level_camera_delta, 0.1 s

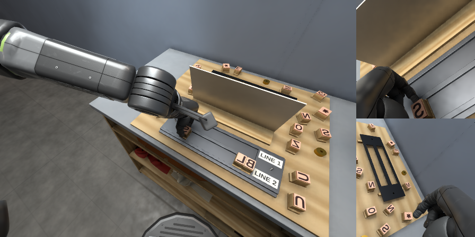R 434 164 194, 0 100 0, -6 0 100, 25, tips 15 19 125, 15 74 125, 6 43 74, -10 40 66, -22 39 60. L 17 365 258, -4 100 -6, -55 -7 -83, 15, tips 16 -25 124, 15 -66 125, 6 -45 62, -10 -43 56, -22 -42 50. Base. Head 7 42. Camera 1272, -1 77 63, 100 2 0

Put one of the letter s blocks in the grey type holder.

R500500500500500500501t500500500i500499500m500500500r500501499l500500500 L498501498503500498501t500501500i500499500r500500500l500500500 B500500500
